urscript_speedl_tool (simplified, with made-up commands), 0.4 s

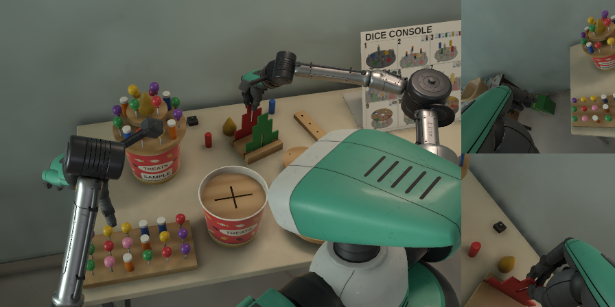R 55 982 1099, -2 100 2, -52 -2 85, 0, tips 15 37 125, 24 52 126, 6 53 125, -10 40 66, -21 39 59. L -232 691 543, 0 100 0, 66 0 -75, 96, tips 15 12 123, 21 -106 124, 4 -106 125, -13 -107 122, -28 -104 102. Base. Camera 1126, 0 73 68, 100 0 0

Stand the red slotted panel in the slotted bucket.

right: speedl(in_tool([0.000, 0.002, -0.026, 0.00, 0.00, 0.00]), a=5)
right: rq_move(255)
right: set_thumb([0.003, 0.019, -0.007])
right: set_index([-0.002, -0.010, -0.002])
right: set_middle([0.000, -0.007, -0.005])
right: set_ring([0.000, 0.000, -0.009])
right: set_little([-0.001, 0.000, -0.007])
left: speedl(in_tool([0.000, 0.000, 0.000, 0.00, 0.00, 0.00]), a=5)
left: rq_move(0)
left: set_thumb([0.000, 0.000, 0.000])
left: set_index([0.000, 0.000, 0.000])
left: set_middle([0.000, 0.000, 0.000])
left: set_ring([0.000, 0.000, 0.000])
left: set_little([0.000, 0.000, 0.000])
set_base([0.000, 0.000, 0.000])
